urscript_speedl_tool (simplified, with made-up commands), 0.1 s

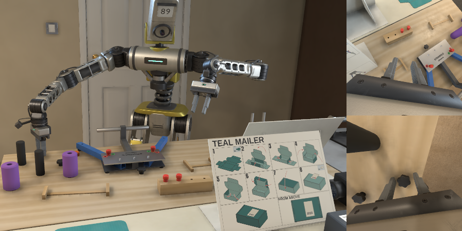R -564 649 1557, 0 100 0, -61 0 79, 48. L 121 417 1497, -26 81 -52, -89 1 46, 36. Base. Camera 670, 1 28 96, 100 -4 0

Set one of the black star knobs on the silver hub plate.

right: speedl(in_tool([0.001, 0.002, 0.004, 0.00, 0.00, 0.00]), a=5)
right: rq_move(145)
left: speedl(in_tool([0.000, 0.000, 0.000, 0.00, 0.00, 0.00]), a=5)
left: rq_move(171)
set_base([0.000, 0.000, 0.00])
